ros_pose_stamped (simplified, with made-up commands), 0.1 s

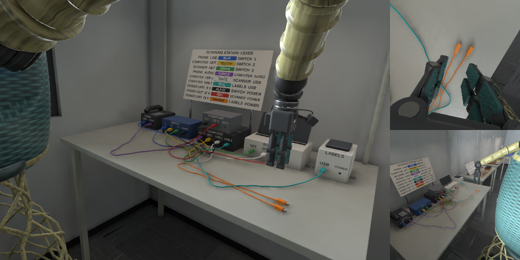R 608 -551 920, 2 1 -100, -99 -13 -2, 36. Base. Camera -68 -806 1188, 73 62 -27, 66 -75 4
pose: {position: {x: 0.6084, y: -0.5510, z: 0.9198}, orientation: {x: -0.751, y: 0.660, z: -0.003, w: 0.010}}
gripper: {position: 0.0360}
base: {forward: 0.0000, left: 0.0000, turn_left: 0.000}

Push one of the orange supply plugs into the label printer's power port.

pose: {position: {x: 0.6023, y: -0.5765, z: 0.8920}, orientation: {x: -0.731, y: 0.682, z: -0.003, w: 0.001}}
